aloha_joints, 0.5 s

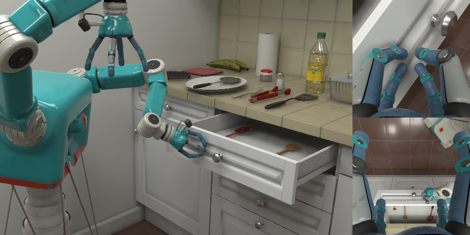R joints 169 78 -118 89 140 -115 -49, 339 -319 1167, 0 0 -100, 0 100 0, 126, tips 0 -73 123, 72 0 123, 0 72 123, -72 0 123. L joints 106 27 -100 104 -144 91 46, 572 51 806, 88 17 -45, 29 -93 22, 20, tips 0 17 123, 16 0 122, 0 -17 123, -16 0 123. Torso joints 255. Camera 523 -1318 1347, -3 95 -30, 100 4 2
[1.851, 0.471, -1.750, 1.813, -2.518, 1.583, 0.803, 0.16, 0.000, 0.017, 0.123, 0.016, 0.000, 0.122, 0.000, -0.017, 0.123, -0.016, 0.000, 0.123, 2.949, 1.358, -2.067, 1.550, 2.439, -2.015, -0.856, 1.00, 0.000, -0.073, 0.123, 0.072, 0.000, 0.123, 0.000, 0.072, 0.123, -0.072, 0.000, 0.123, 0.255]

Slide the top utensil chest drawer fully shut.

[1.798, 0.550, -1.881, 1.558, -2.628, 1.451, 0.746, 0.16, 0.000, 0.016, 0.123, 0.024, 0.000, 0.125, 0.000, -0.016, 0.123, -0.017, 0.000, 0.123, 2.949, 1.355, -2.067, 1.547, 2.440, -2.015, -0.857, 1.00, 0.000, -0.073, 0.123, 0.072, 0.000, 0.123, 0.000, 0.072, 0.123, -0.072, 0.000, 0.123, 0.254]
